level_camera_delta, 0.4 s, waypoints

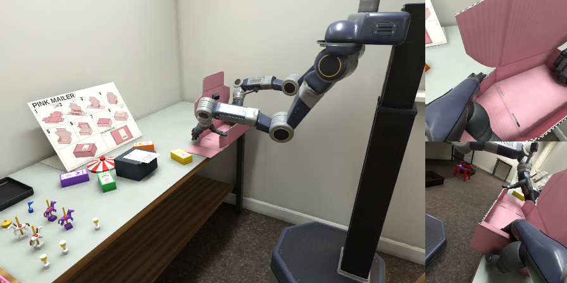R 139 525 1407, 15 96 -24, -49 -14 -86, 8, tips 20 33 125, 21 55 123, 4 57 124, -12 55 120, -28 56 109. L -8 500 1191, 50 80 34, 76 -22 -61, 96, tips 15 36 106, 21 -130 107, 4 -131 108, -13 -130 104, -30 -124 85. Base. Camera 1324, -1 41 91, 100 2 0

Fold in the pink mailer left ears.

R507519498487507497492t496512497i500500501m500500500r500501501l501500500 L500503501500500500500t501498502i500500501m500500500l500498499 B500500500
